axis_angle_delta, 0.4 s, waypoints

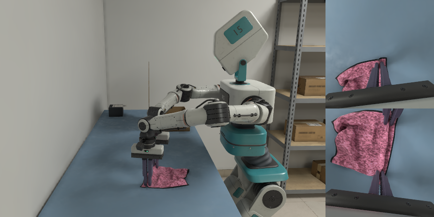R 490 126 14, 0 0 -100, 98 -17 0, 5. L 522 295 14, 0 0 -100, 98 -17 0, 6. Base. Camera 487 1413 611, -2 -97 -24, -100 2 0

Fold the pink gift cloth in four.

right position: 0.0 0.0 0.0; gripper: 0.1
left position: 0.0 0.1 0.0; rotation: 0.19 -0.98 -0.04 0.1; gripper: 0.0
base: 0.0 0.0 0.0
